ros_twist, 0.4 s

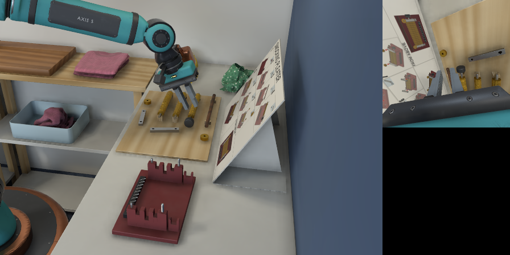R 627 333 115, 40 11 -91, -90 -16 -42, 19. Camera 984 -684 688, -28 81 -52, 94 34 2

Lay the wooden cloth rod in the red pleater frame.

twist: {linear: {x: 0.017, y: 0.216, z: -0.049}, angular: {x: -0.10, y: 0.12, z: 0.00}}
gripper: {position: 0.019}
